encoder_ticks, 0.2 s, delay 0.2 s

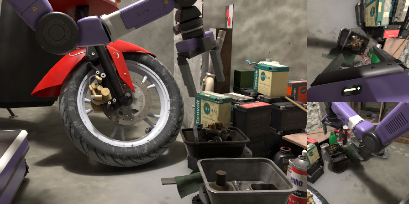R joints 9 33 -12 82 6 -97 65, 947 -17 375, 29 -1 -96, 84 48 25, 110. Torso joints 5. Camera 653 -882 543, 15 96 -23, 99 -16 -1
2155,2422,1911,2976,2112,946,2783,110,5

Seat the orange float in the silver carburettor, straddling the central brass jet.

done
